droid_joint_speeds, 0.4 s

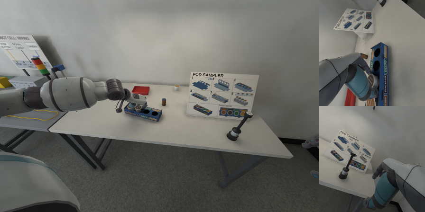R joints 50 92 -29 133 41 -33 58, 633 -339 168, 35 17 -92, 91 19 38, 49, tips 22 11 153, 22 105 155, 9 54 93. L joints 48 84 -29 122 54 -47 -3, 641 449 56, 26 36 -90, -76 65 4, 26, tips 21 -25 153, 22 -88 154, 9 -54 89. Torso joints 385. Base. Head 30 40. Camera 225 42 545, 66 38 -64, 50 -87 0

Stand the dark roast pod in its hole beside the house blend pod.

[0.00, 0.01, 0.00, 0.00, -0.01, 0.01, 0.01, 0.59, 0.000, 0.000, 0.000, 0.000, 0.000, 0.000, 0.000, 0.000, 0.000, 0.14, 0.01, 0.09, 0.05, 0.14, -0.18, -0.03, 0.71, 0.000, 0.016, 0.000, -0.002, -0.016, 0.000, 0.000, 0.000, 0.003, 0.000, 0.000, 0.000, 0.000, 0.00, 0.00]
